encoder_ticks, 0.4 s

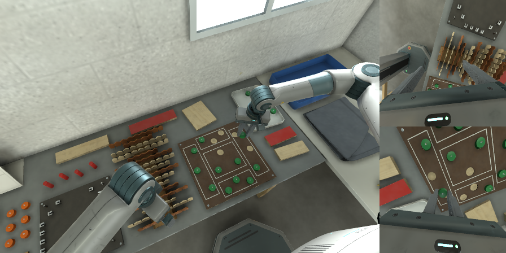R joints 90 31 -98 107 -94 79 -72, 578 -104 68, 4 5 -100, 53 85 6, 29. L joints 114 73 -97 135 106 -96 -3, 404 361 217, 0 0 -100, 90 43 0, 128. Torso joints 719. Base. Camera 245 292 880, 50 -19 -85, -41 -91 -3
3076,2403,935,3270,983,2951,1232,29,3341,2878,942,3579,3249,955,2017,128,719,0,0,2048

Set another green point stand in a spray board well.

3051,2264,946,3229,954,2937,1337,18,3342,2877,942,3579,3249,955,2018,128,719,0,0,2048
